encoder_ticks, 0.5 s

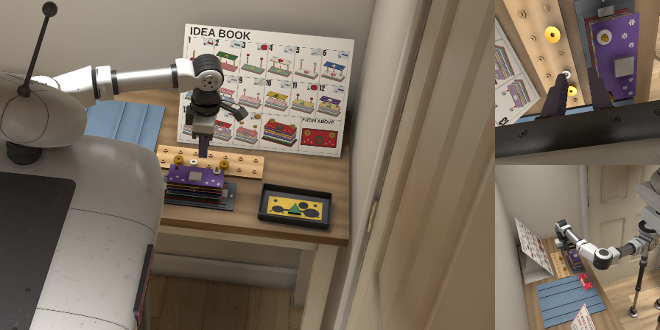R joints -23 98 84 98 81 94 14, 702 -232 99, 0 0 -100, -100 1 0, 28. Torso joints 556. Base. Camera -738 -356 1434, 72 1 -69, 8 -99 7
1785,3162,3009,3167,2971,3122,2212,28,556,0,0,2048

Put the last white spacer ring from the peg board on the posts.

1758,3119,3058,3143,3023,3082,2270,28,557,0,0,2048
